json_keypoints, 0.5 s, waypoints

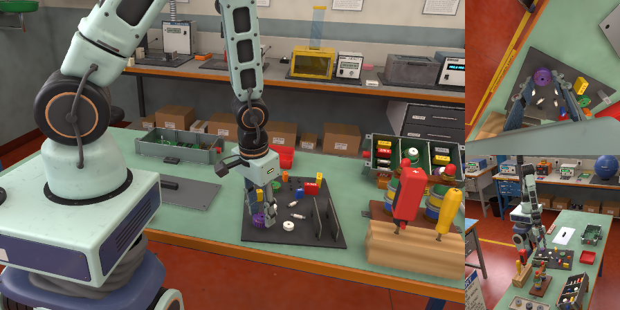R 264 -286 52, 16 -12 -98, 61 79 0, 45. Base. Camera -426 -371 555, 87 20 -45, 24 -97 3
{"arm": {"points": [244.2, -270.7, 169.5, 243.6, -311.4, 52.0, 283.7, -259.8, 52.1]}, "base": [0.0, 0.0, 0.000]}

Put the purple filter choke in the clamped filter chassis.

{"arm": {"points": [277.0, -247.0, 252.2, 281.9, -282.5, 134.5, 311.1, -237.1, 134.4]}, "base": [-0.2, -0.1, 0.000]}
